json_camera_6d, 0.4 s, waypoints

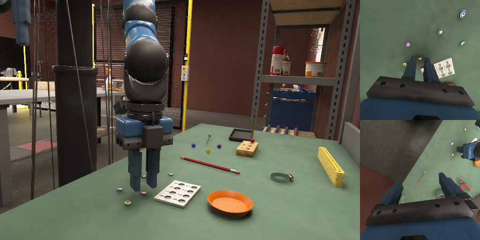R -266 -114 327, -5 98 17, 93 -2 36, 94. L -70 117 478, -5 98 17, 86 -5 51, 23. Camera 229, 5 -98 -17
{"right": {"position": [-0.266, -0.114, 0.327], "rotation": [-0.355, -0.179, 0.918, 0.934, -0.016, 0.358], "gripper": 0.094}, "left": {"position": [-0.070, 0.117, 0.478], "rotation": [-0.511, -0.175, 0.841, 0.858, -0.049, 0.511], "gripper": 0.023}}

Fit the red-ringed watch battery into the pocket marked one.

{"right": {"position": [-0.266, -0.109, 0.327], "rotation": [-0.355, -0.179, 0.918, 0.934, -0.016, 0.358], "gripper": 0.094}, "left": {"position": [-0.069, 0.123, 0.478], "rotation": [-0.511, -0.174, 0.842, 0.858, -0.049, 0.511], "gripper": 0.023}}
